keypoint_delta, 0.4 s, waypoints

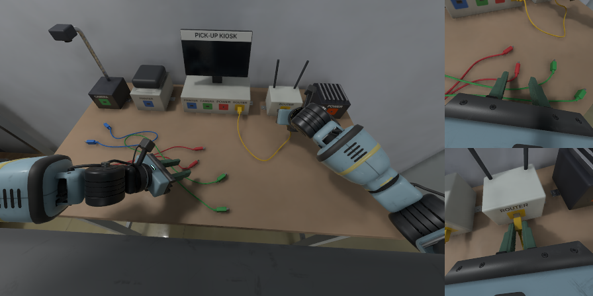R 240 471 479, 5 64 76, 100 0 -7, 15. L -125 473 256, 55 65 53, 69 1 -72, 44. Base. Head 3 55. Camera 516, 0 82 57, 100 0 0

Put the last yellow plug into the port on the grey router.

R501501514514500499485500501 L500500500500500501500500501 B500500500
